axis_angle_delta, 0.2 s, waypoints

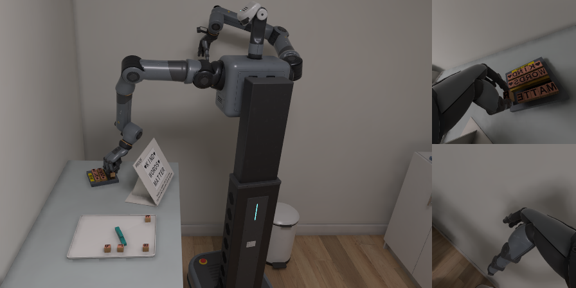R 498 86 551, 0 0 -100, 100 0 0, 96, tips 17 -13 122, 29 106 123, 6 107 125, -18 107 121. L 194 605 60, 3 1 -100, 40 -92 0, 7, tips 16 -30 123, 25 -62 125, 6 -45 64, -13 -42 56. Base. Camera -1386 691 959, 85 -32 -42, -32 -94 8

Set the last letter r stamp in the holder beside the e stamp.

right position: 0.0 0.0 0.0
left position: -0.2 0.0 -0.9; rotation: 0.16 -0.99 -0.04 3.6; gripper: 0.0; thumb: 0.1 -0.9 -0.3; index: -0.1 0.9 -0.3; middle: 0.0 0.0 0.0; ring: 0.0 0.0 0.1
base: 0.0 0.0 0.0
